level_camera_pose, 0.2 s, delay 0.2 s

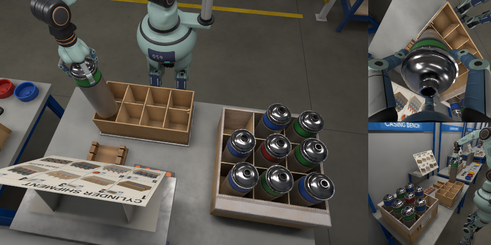R -363 654 560, 0 100 0, 99 0 12, 90, tips 0 -55 147, 47 26 147, -45 24 147. Base. Camera 1083, 0 88 47, 100 0 0
R409663390500600500599500512090t500500500i500500500m500500500 B500500500

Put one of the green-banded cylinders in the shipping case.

R410665390499600500599501512075t500522498i467482492m532483491
